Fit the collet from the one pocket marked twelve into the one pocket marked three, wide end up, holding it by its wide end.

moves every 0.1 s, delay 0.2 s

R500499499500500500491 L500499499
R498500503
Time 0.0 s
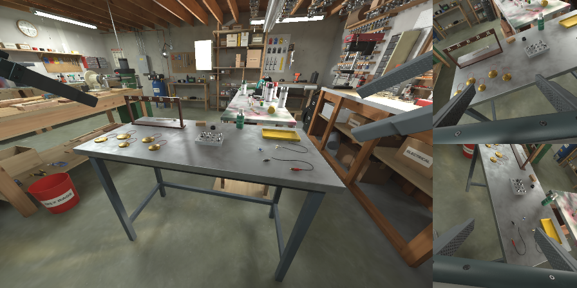C528 R565519316457566562555465576128e657531262 L413516343520555581592518465128e341538271

R494501509500500500491
R487504521499501501500
R479507533498502502491
R472511545497502502500
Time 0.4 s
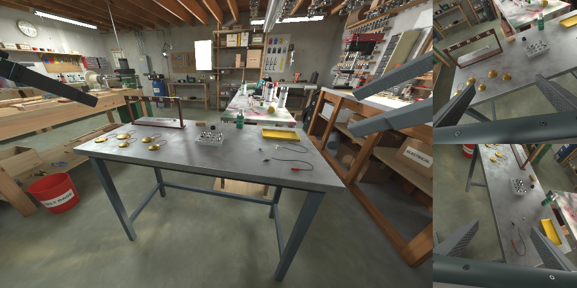C528 R564520319457566562555465576110e655531265 L413516343520555581592518465128e341538271

R467513553497503503491
R464516557496503503500
R463517558496503503491e472499545
R463518558497503503500
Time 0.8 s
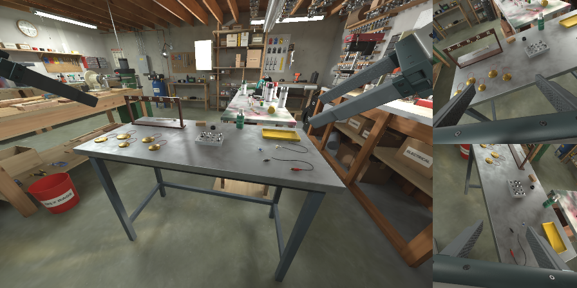C528 R554524336457567560558470576092e648530279 L413516343520555581592518465128e341538271

R464519558497503503491
R464520558497503503500
R464521558497503504491
R464523557497504504500
